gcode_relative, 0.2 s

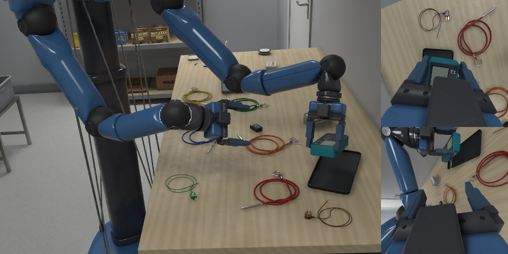R 543 231 195, 2 92 -39, 55 -34 -76, 94. L 654 427 123, 32 -34 -88, -84 -53 -10, 72. Base. Camera 1530 -358 773, -82 35 -45, 43 90 -8

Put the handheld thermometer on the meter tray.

T2 G91 G1 X9.4 Y18.0 Z-34.5 A3.8 B6.4 C3.4 S61.8
